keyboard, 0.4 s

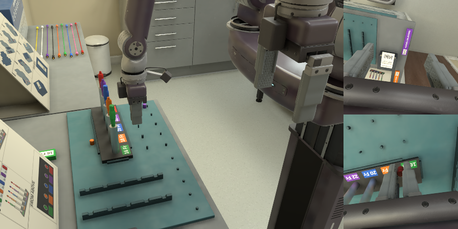R -96 526 807, 0 100 0, 26 0 -97, 13. L 166 237 430, 0 100 -1, 30 -1 -95, 94. Base. Camera 644, 1 54 84, 100 -1 0

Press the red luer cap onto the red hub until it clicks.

R> a25 r71 w58 e2 x13
